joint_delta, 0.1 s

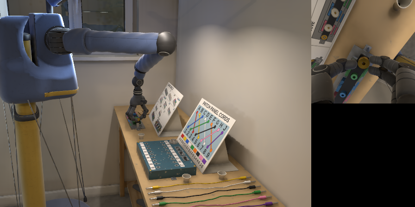R joints 93 41 -120 127 -66 -15 -20, 542 -200 919, 0 0 -100, -98 -21 0, 28, tips 0 -26 158, 15 24 160, -15 24 160. Torso joints 844. Base. Camera -225 -1920 1566, 45 85 -27, 89 -46 2

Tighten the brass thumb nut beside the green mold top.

R512494487502508504262501t500500501i500500500m500500500 T498
